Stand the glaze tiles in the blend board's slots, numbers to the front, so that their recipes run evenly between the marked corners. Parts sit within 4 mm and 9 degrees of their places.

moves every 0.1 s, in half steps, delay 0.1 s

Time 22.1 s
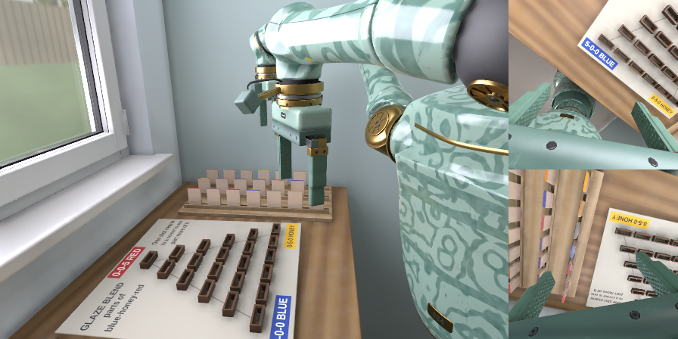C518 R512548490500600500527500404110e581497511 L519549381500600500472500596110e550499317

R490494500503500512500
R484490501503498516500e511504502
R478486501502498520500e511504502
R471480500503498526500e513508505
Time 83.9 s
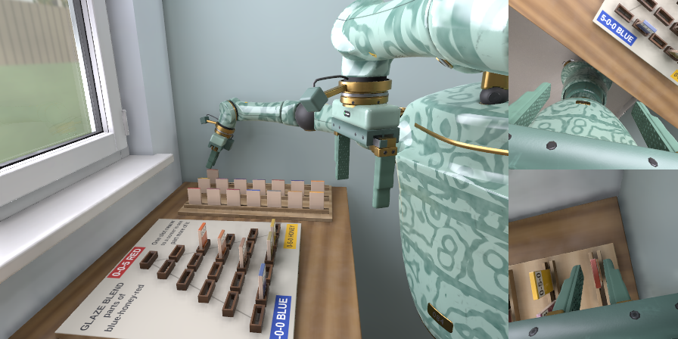C518 R460596561459591509519499598028e543544517 L541549377500600500479500598110e555497307

R502548502
R502542500
R502526500
R500512500
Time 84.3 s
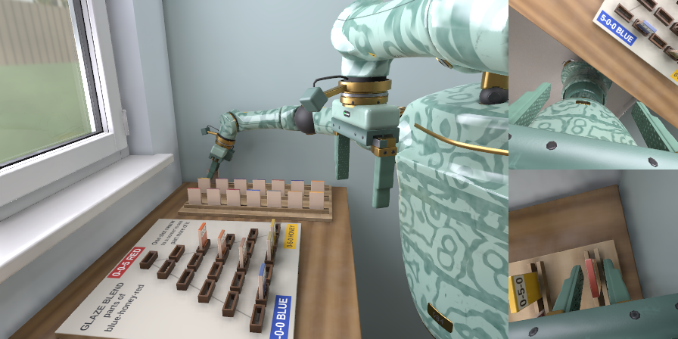C518 R460605561459591509520499598028e543546517 L541549377500600500479500598110e555497307

hold
hold
R502498500500500498472
hold
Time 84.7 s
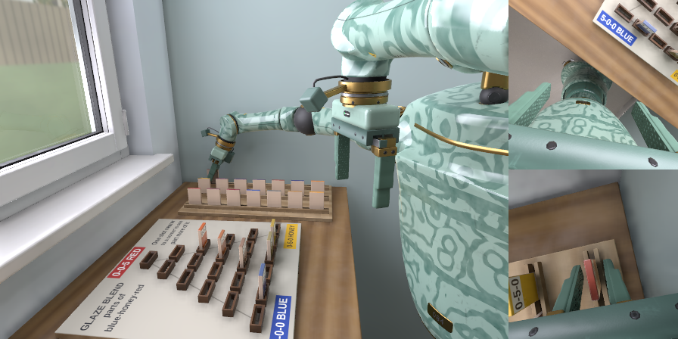C518 R460606561459591509520499598028e542546517 L541549377500600500479500598110e555497307

hold
hold
R500496500
R500482500
R502466500
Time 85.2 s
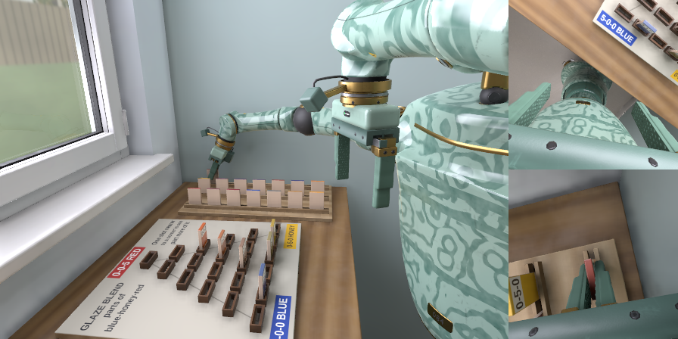C518 R460605561460591509520499598007e542546516 L541549377500600500479500598110e555497307

R503444497496508501500
R500426492494518501500
R499420467492524500500
R497426437490530500500
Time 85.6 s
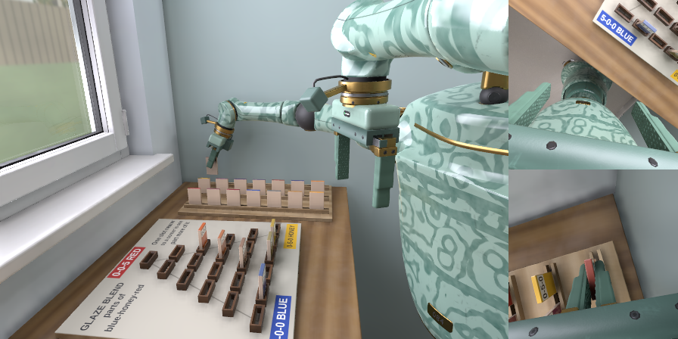C518 R460592560460591510528502596007e544544517 L541549377500600500479500598110e555497307

R494450413490532500500
R492474397487532499500
R493492389489532496500
R492500385489532496500
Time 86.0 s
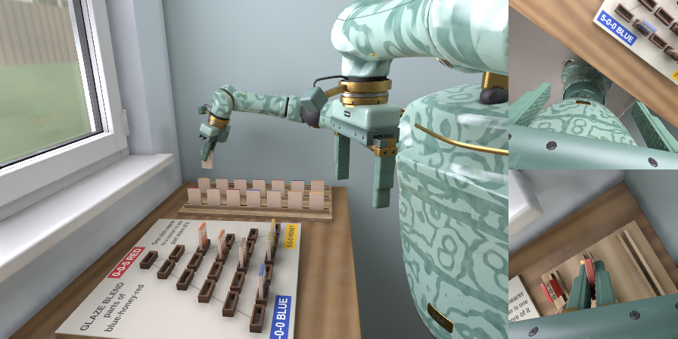C518 R458583540463592512551509586007e549542520 L541549377500600500479500598110e555497307

R492502385491532496500
R494502387493532495500
R494502387493532495500
R493502389494532493500e452490476
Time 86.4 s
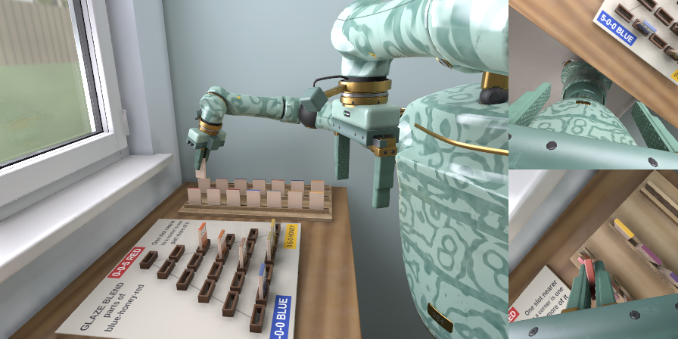C518 R456583513470594516573512568007e544542517 L541549377500600500479500598110e555497307

R493500389496532493500e446486469
R495498391499532494500
R495500391499532494500
R495500391501530494500
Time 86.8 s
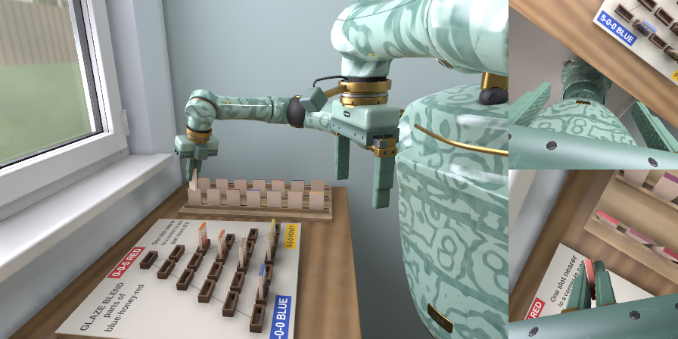C518 R455583492478595521586509550007e535540512 L540549377500600500479500598110e555497307

R495500391503532493500
R493500391505532495500
R493500391505532495500
R495504393507530494500e440480413
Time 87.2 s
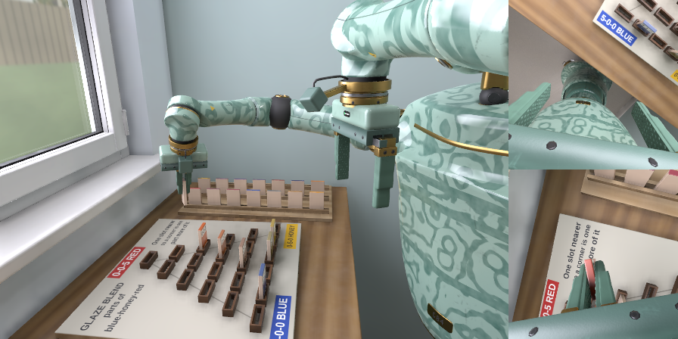C518 R454583468487595529596504528007e520537498 L540549377500600500479500598110e555497307

R496514395507532494500e445480403
R498526402509532496500e452484400
R499546429510532498500
R501558457510530498500
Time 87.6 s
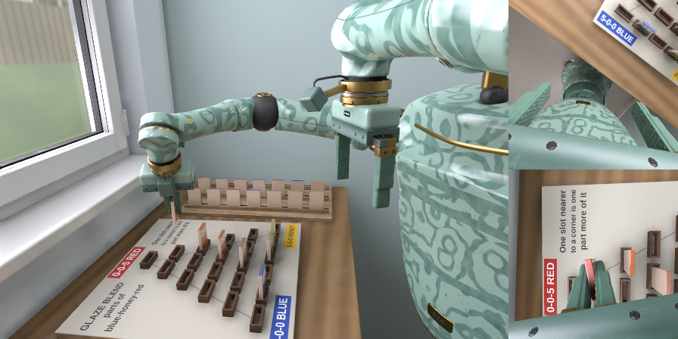C518 R453588446499593537600500504007e508533477 L541549377500600500479500598110e555497307

R503554483508526498500
R503540497506520501500
R502520502504512501500
R502504500502504500500
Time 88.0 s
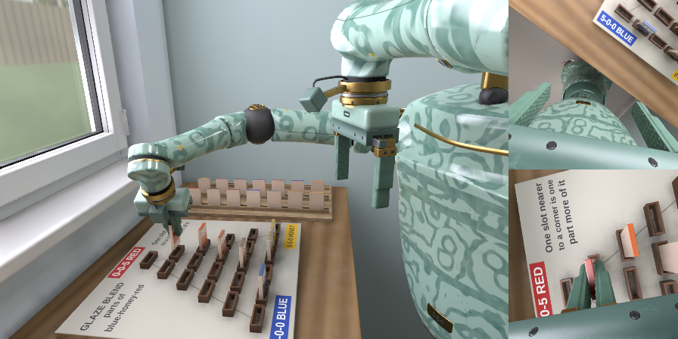C518 R453598443507590542599500486007e504539467 L540549377500600500479500598110e555497307

hold
hold
R501504504
R499512504
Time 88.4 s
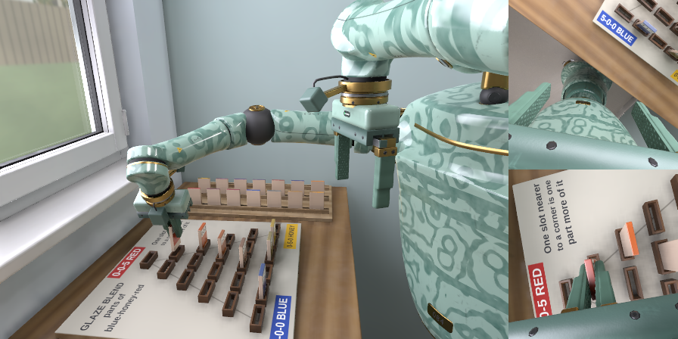C518 R453599443507590543599499485007e504540466 L541549377500600500479500598110e555497307

R499520504
R500524502
R502522500
R502518502500500500521
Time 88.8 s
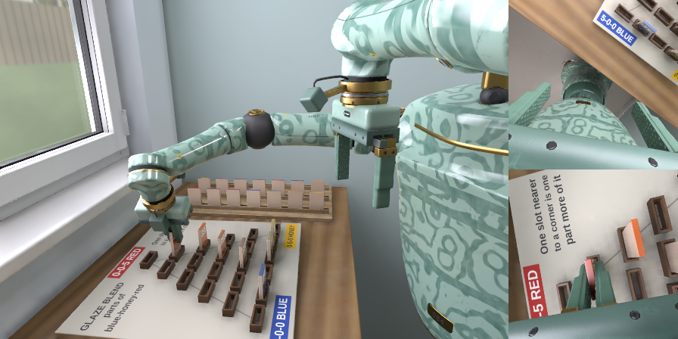C518 R453603443507590543599499485007e503542466 L541549377500600500479500598110e555497307

hold
R500502500
hold
R502496500
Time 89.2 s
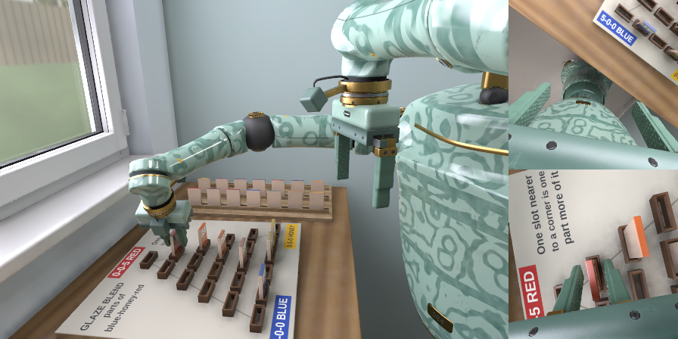C518 R453605443507590543599499485028e503544466 L541549377500600500479500598110e555497307

R502476500
R502454502
R505432505498494500500
R509418512494486501500
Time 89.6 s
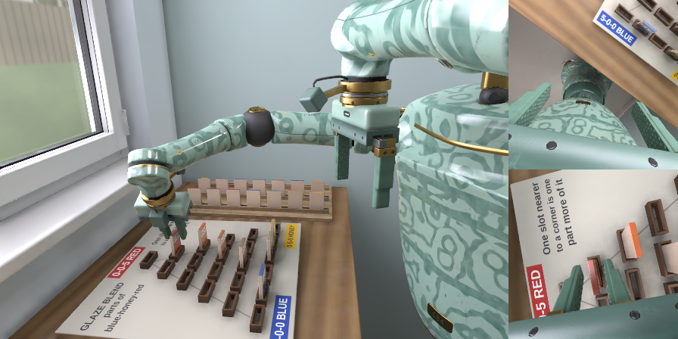C518 R453599443507590542599499486028e504541467 L540549377500600500479500598110e555497307

R524422538490476500500
R542440563488470501500
R557466576487468499500
R565484582487468499500
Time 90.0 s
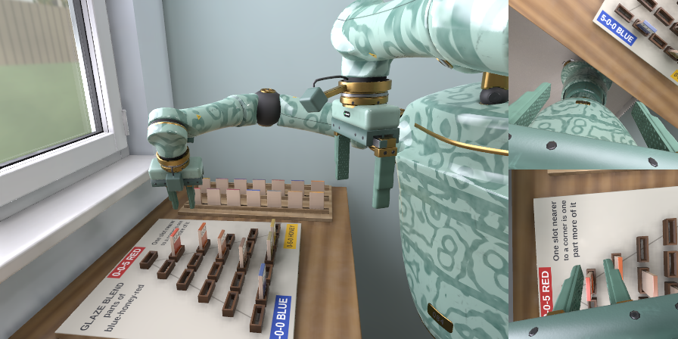C518 R459584453499593536600500505028e510531481 L541549377500600500479500598110e555497307

R567496582487468499500
R570500581487466497500
R574500580489466494500
R578500577489468494500
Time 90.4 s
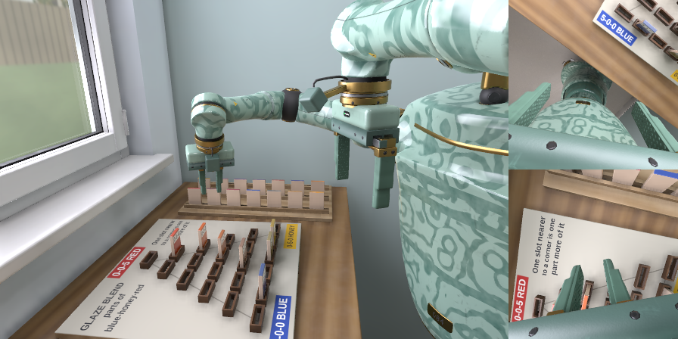C518 R474583471492597525595500530028e527534505 L540549377500600500479500598110e555497307

R581502575489468494500
R583502572488468492500
R584502570490468492500
R588500567492466491500
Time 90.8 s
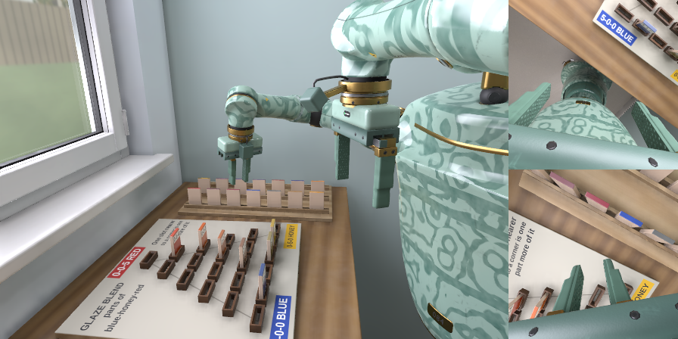C518 R492583487492599513585500552028e550542520 L541549377500600500479500598110e555497307

R591500564492466490500
R593502564490468490500
R597502561492468490500
R598500559493466487500e608488499
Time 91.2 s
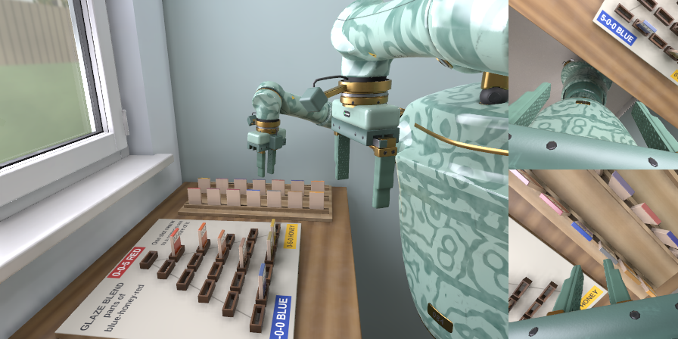C518 R514583502496600503567500574028e580551526 L541549377500600500479500598110e555497307

R600498554493466487500e607472492
R601500552493468487500e603472484
R603506550495468487500e599476477
R600512546495468487500e588472471
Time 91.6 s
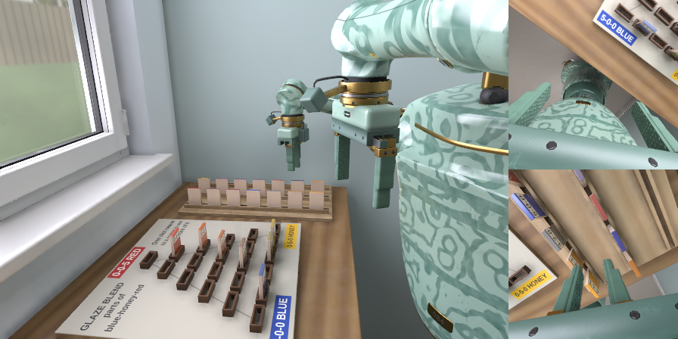C518 R533584512504600498549500587028e598547524 L541549377500600500479500598110e555497307

R586526537497468486500e570476473
R563538525497468486500
R538542514497472488500
R518534508498478490500
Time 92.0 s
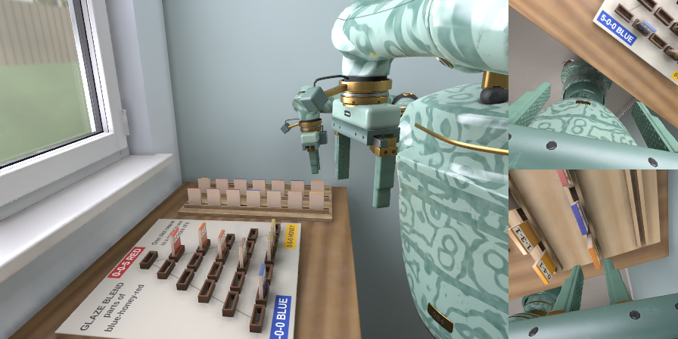C518 R549590519514599497526499596028e613542519 L541549377500600500479500598110e555497307

R507518503
hold
R502500500500500500500
R500498500
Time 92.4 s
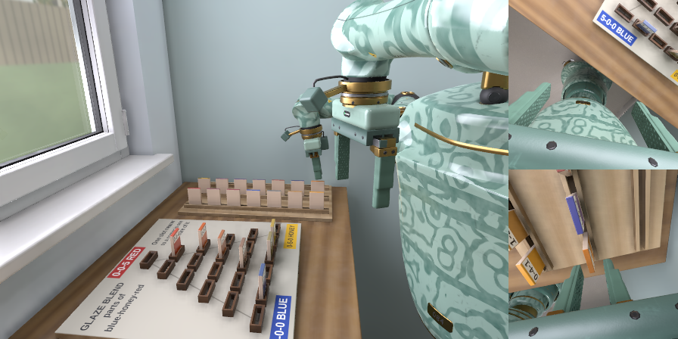C518 R551594520517598497519499598028e614541518 L541549377500600500479500598110e555497307

R500502498
R499516494
R500532492
R501544494e502530500
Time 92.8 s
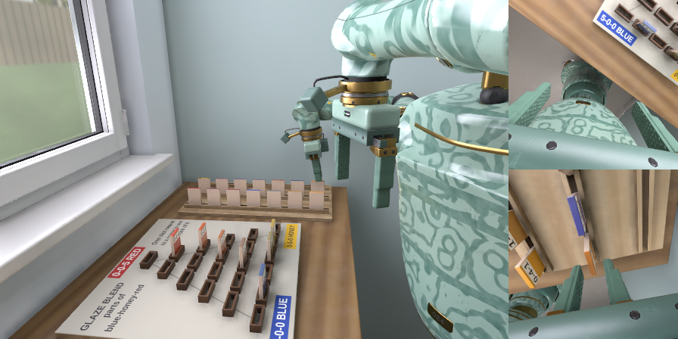C518 R551597519518598497519500598028e614542518 L541549377500600500479500598110e555497307

R500546498498500502500
R500534500
R500520500500500500500
hold
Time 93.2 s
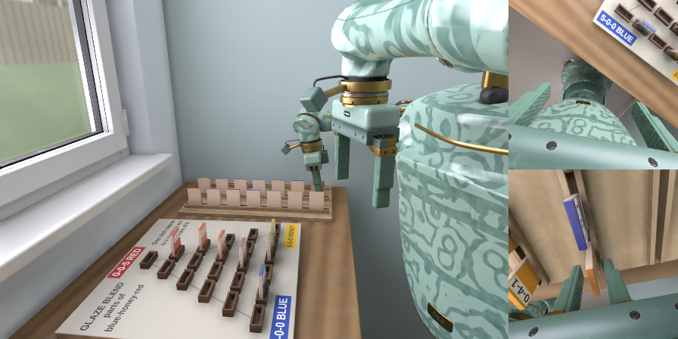C518 R551605518517598496519500598028e614547518 L541549377500600500479500598110e555497307

hold
R502498500500500500472
hold
hold
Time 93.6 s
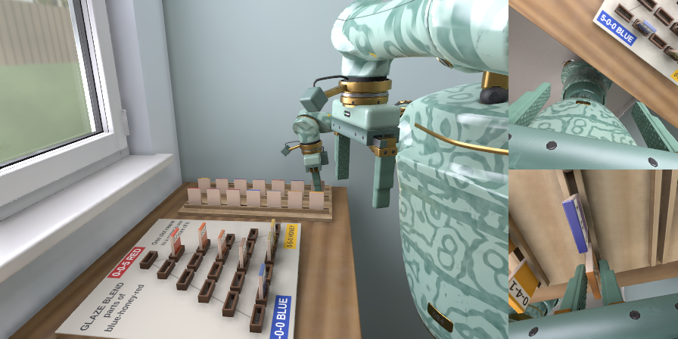C518 R551606518517598496519500598007e614548518 L541549377500600500479500598110e555497307

hold
R500498500
R500486500
R500468500
R502448500500508500500
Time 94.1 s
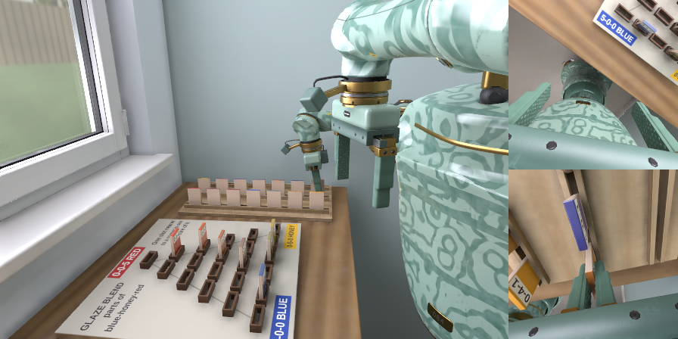C518 R551603518517598496519500598007e614547518 L541549377500600500479500598110e555497307

R499432496500518500500e498480500
R484424483500528500500e483486508
R468428466500534500500
R450446449500536500500
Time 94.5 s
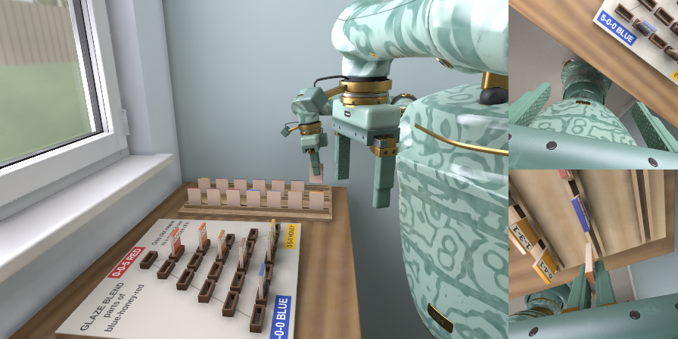C518 R547587515516599494537500593007e610542520 L541549377500600500479500598110e555497307

R438468438498536500500
R430486433498536500500e418532526
R430496431498536500500
R430498431500536500500
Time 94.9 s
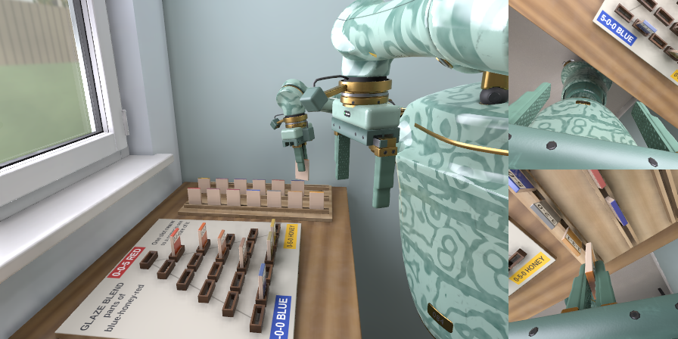C518 R534583503514599490558500581007e598545524 L541549377500600500479500598110e555497307

R430498431500536500500
R430498431498536502500
R430500433498536502500
R430500431498536500500
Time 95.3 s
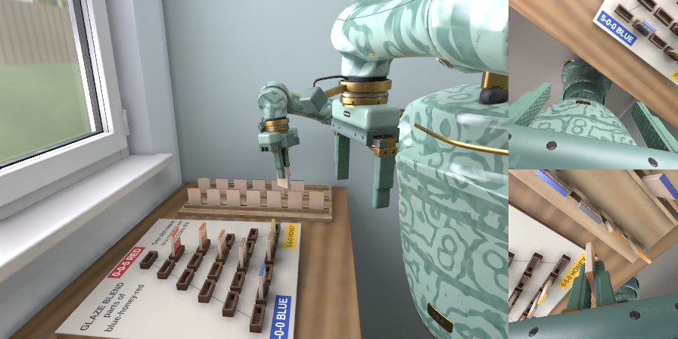C518 R519583487511599487578499562007e578549526 L541549377500600500479500598110e555497307

R430498431498534500500
R428498431498536502500
R428500431498536502500
R430500431498536500500
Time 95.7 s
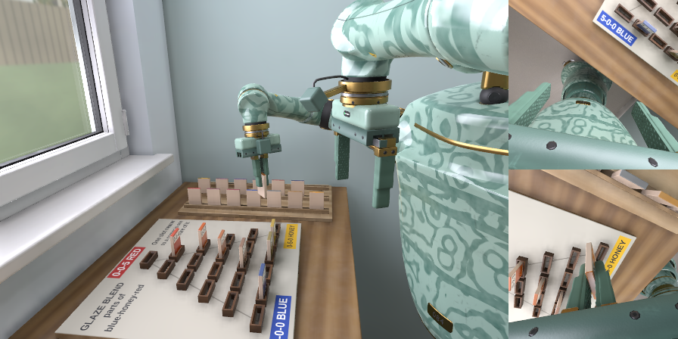C518 R504583473508599485592499539007e559545523 L541549377500600500479500598110e555497307

R430504431498536500500
R431516435498536502500e430474468
R436530440498536502500e440478466
R452546455498536502500
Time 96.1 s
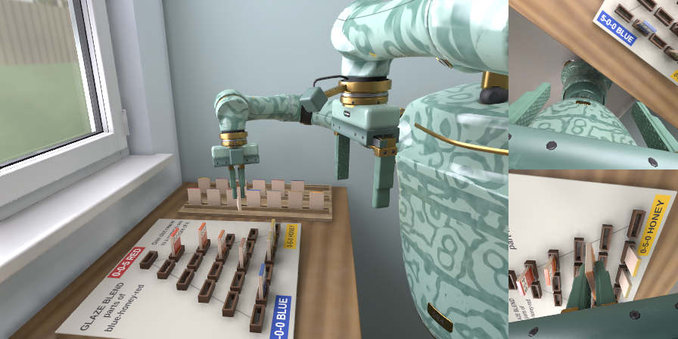C518 R489585458503599484599499513007e542539516 L540549377500600500479500598110e555497307

R467558470498536500500
R485552487498530500500
R496538499500522500500
R500520502500514500500
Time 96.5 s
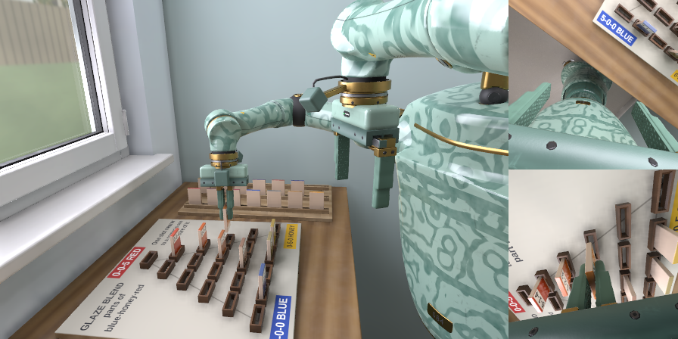C518 R482597453499599484599498487007e535539512 L540549377500600500479500598110e555497307

hold
hold
hold
R503510497500500502500
R503520493503500503500
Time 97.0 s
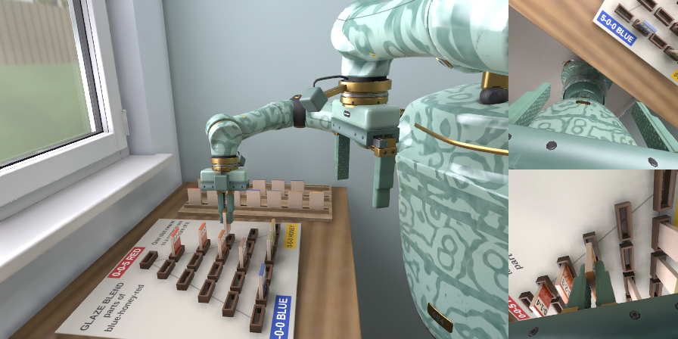C518 R482598453499599484599498485007e535539512 L541549377500600500479500598110e555497307

R501526496
R502528498
R502522500
R502516500500500500521
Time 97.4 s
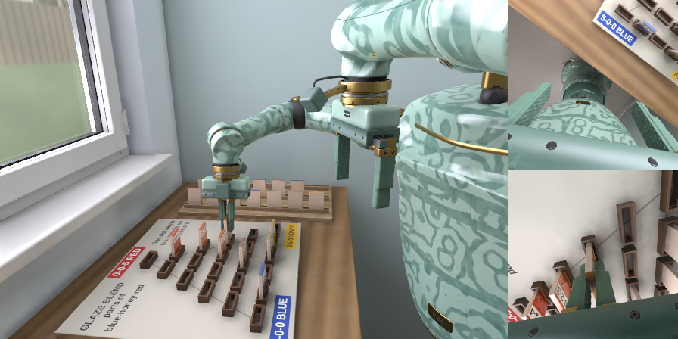C518 R483603452498599485599500485007e534541512 L541549377500600500479500598110e555497307

hold
hold
R500500500
R500496500
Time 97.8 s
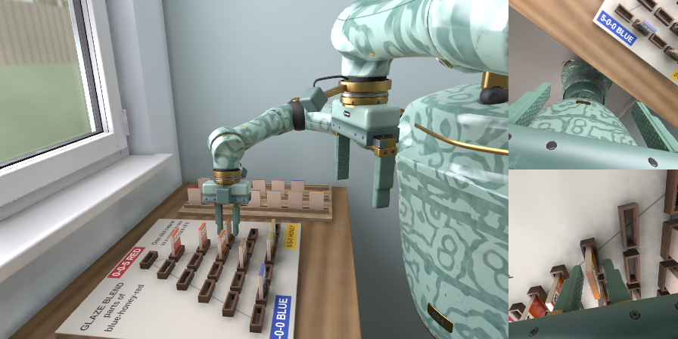C518 R483605452498599485599500485028e534541512 L541549377500600500479500598110e555497307

R500480500
R502462502500498500500
R505442505502492500500
R510428510503486497500
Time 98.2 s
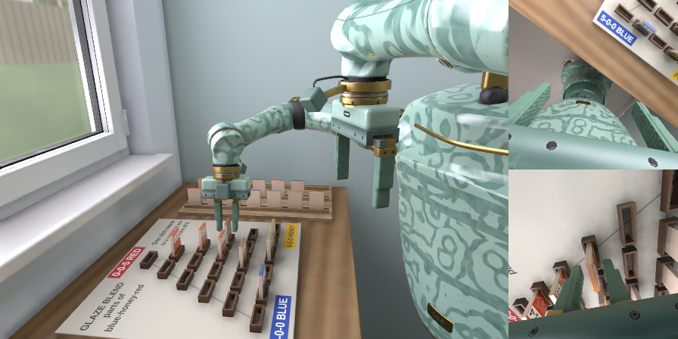C518 R483600452498599485599500486028e535540512 L541549377500600500479500598110e555497307

R521430524505476497500
R533442542507468496500
R545462556507464496500
R550478563507464496500
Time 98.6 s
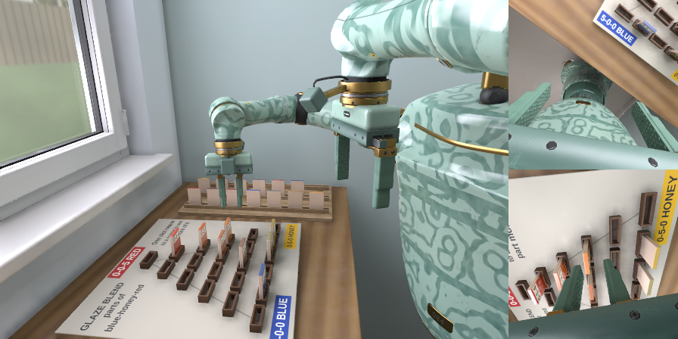C518 R487587457502599488600499502028e538538514 L540549377500600500479500598110e555497307

R551490567507464496500
R551496569505462497500
R553500568505462497500
R553502568505464497500
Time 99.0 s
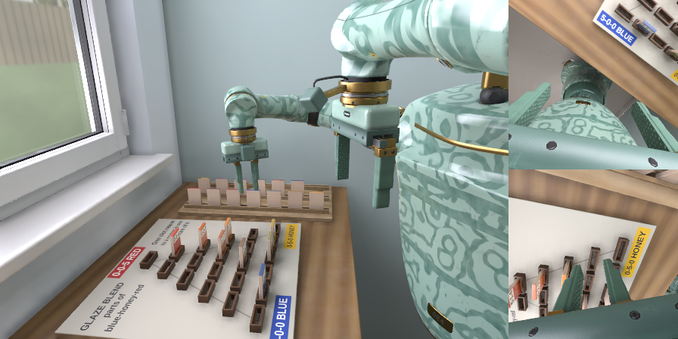C518 R498584471506600493595496530028e550541520 L541549377500600500479500598110e555497307

R552500571505464497500
R551500569506464499500e564530513
R551502569504464499500
R551502567502464500500
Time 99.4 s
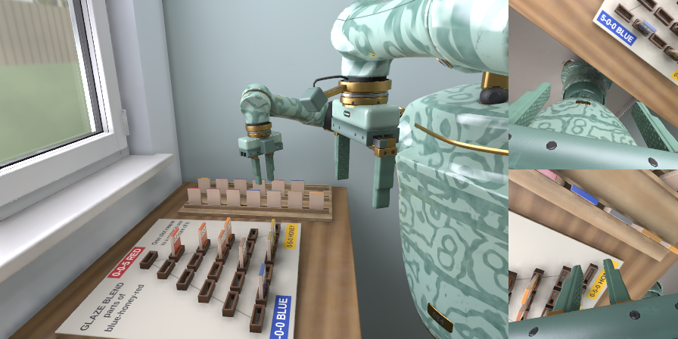C518 R510584488508600499582494557028e567549525 L541549377500600500479500598110e555497307

R551500569502462500500e579492508 Le500500500
R551500569502462502500e582474503
R551500567502464502500e582476499
R549500567500464502500
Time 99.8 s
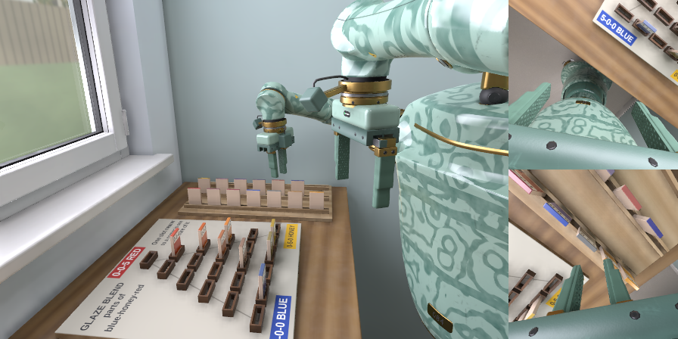C518 R520584501508600501565495575028e581547526 L541549377500600500479500598110e555497307

R549506567501464504500
R546516562501464504500
R540528553499464504500
R532538542497464505500
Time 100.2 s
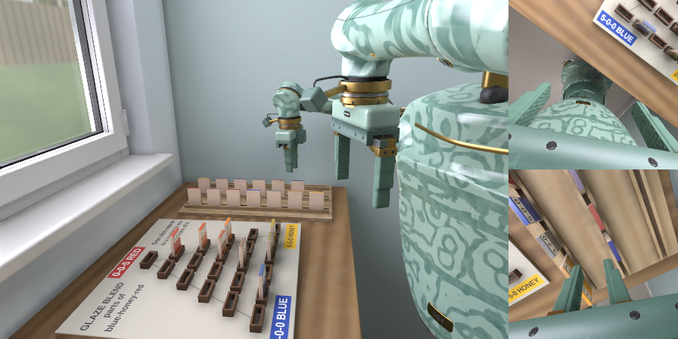C518 R530586515505600502543496590028e598545524 L541549377500600500479500598110e555497307

R520538526499470504500
R508530510499478504500e517518492
R500516502498486502500
hold
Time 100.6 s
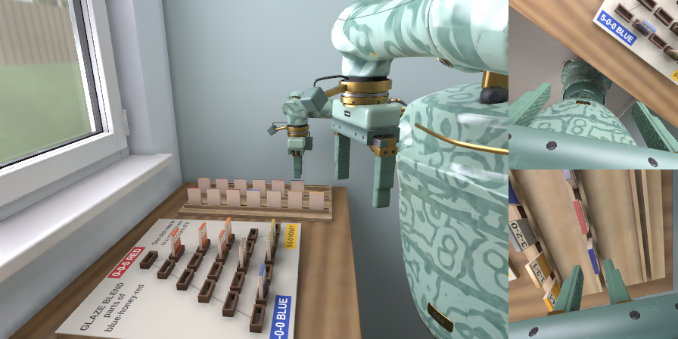C518 R535594522501600500521500598028e606547522 L541549377500600500479500598110e555497307

hold
R502498500
R502502500
R500516500500502502500
R500532502
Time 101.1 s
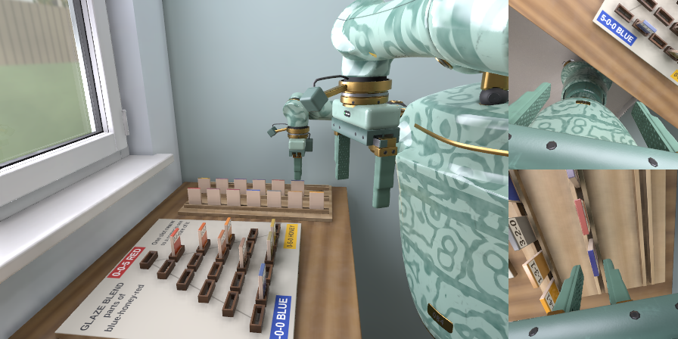C518 R535595522501600500519500598028e607548521 L541549377500600500479500598110e555497307

R502542502
R502544500
R500534500
R500518500e498516498
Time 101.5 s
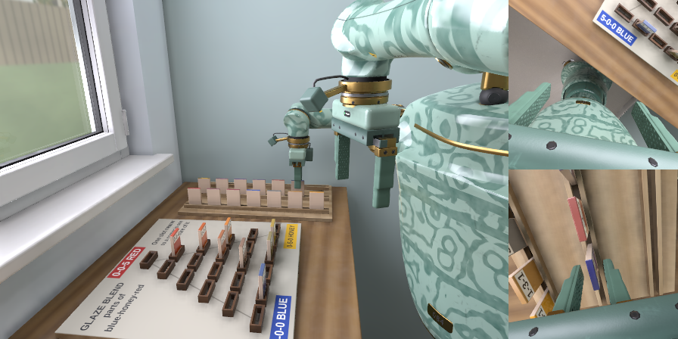C518 R535603522500600500519500598028e607551521 L541549377500600500479500598110e555497307

Re502508500
hold
R502500500
R500500500500500500472
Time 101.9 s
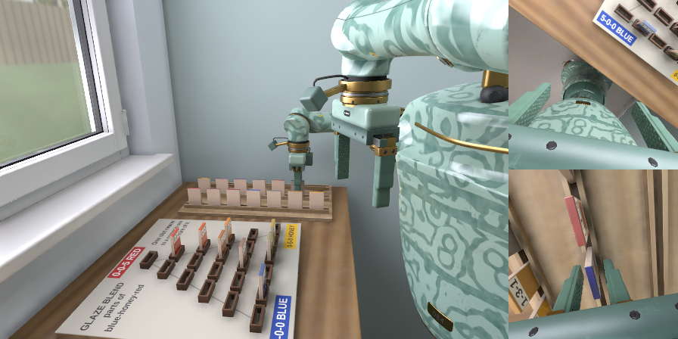C518 R535606522500600500519500598028e607552521 L541549377500600500479500598110e555496307

hold
hold
hold
hold
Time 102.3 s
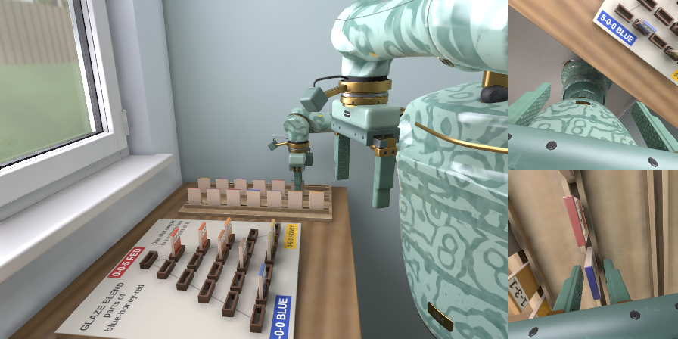C518 R535606522500600500519500598028e607552521 L541549377500600500479500598110e555497307

hold
hold
hold
R502496500
R502484500
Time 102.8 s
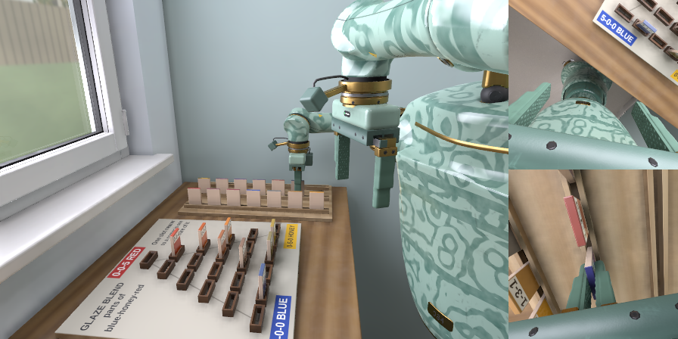C518 R535606522500600500519500598007e607552521 L541549377500600500479500598110e555497307

R500468500
R500446498500508500500e497482503
R496428493500516500500e489480504
R480424476500522500500e468480511
